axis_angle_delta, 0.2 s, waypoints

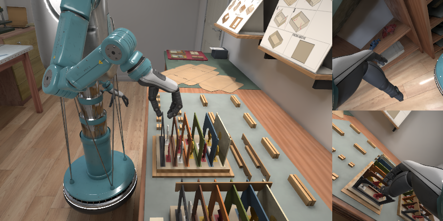R 269 -562 1011, 7 0 -100, 98 -20 7, 14, tips 15 32 124, 21 62 126, 4 61 125. L 144 310 581, -1 0 -100, -100 0 1, 96, tips 15 12 123, 21 -106 124, 4 -106 125. Base. Camera 137 -1080 1317, 22 84 -49, 97 -22 5

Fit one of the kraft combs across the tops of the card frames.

right position: 0.0 0.0 0.0; gripper: 1.5; thumb: 0.0 0.0 0.0; index: 0.0 0.0 0.0; middle: 0.0 0.0 0.0
left position: 0.0 0.0 0.0
base: -0.2 -1.1 0.0
